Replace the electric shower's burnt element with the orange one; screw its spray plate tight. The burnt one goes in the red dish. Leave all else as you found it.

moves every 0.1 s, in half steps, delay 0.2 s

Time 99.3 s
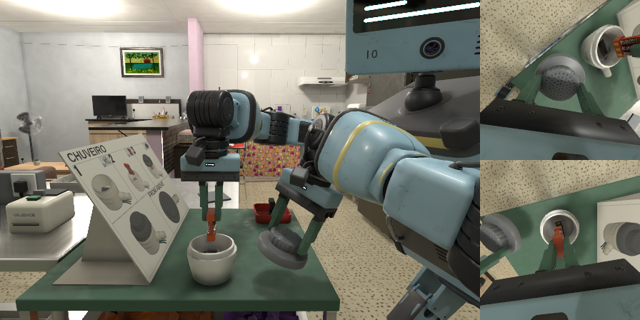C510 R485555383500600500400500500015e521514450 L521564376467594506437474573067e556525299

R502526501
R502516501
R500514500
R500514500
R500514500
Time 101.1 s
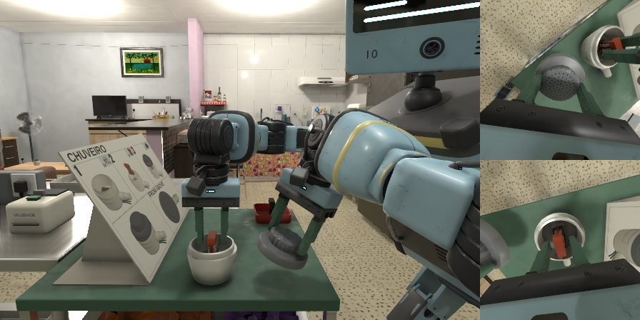C510 R485567383500600500400500500043e520520451 L521564376467594506437474573067e556525299

hold
R500492500
R500472500
R499456513496500500500
R501454545482500499500
R501466577466500498500
R500488602453500497500e494558671
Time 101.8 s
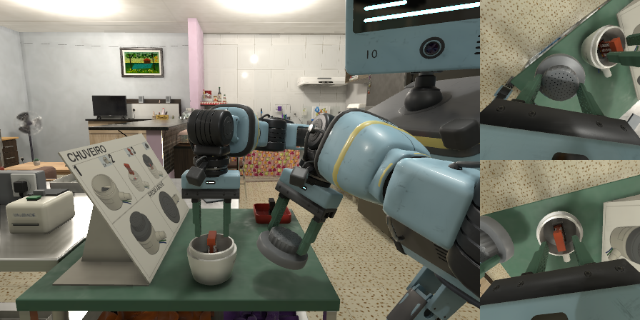C510 R485560385500600497400500499046e519517459 L521564376467594506437474573067e556525299

R501512605445500498500
R501536589440498499500
R502544564442498500506
R502540540456500500500
R501528522472500500500
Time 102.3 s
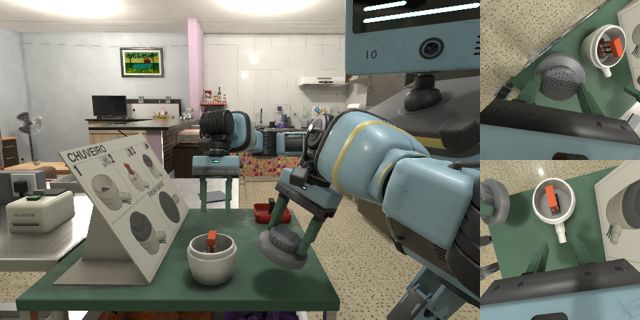C510 R485562410500587451400500499046e526538503 L521564376467594506437474573067e556525299

R499514509487500499500
hold
hold
hold
hold
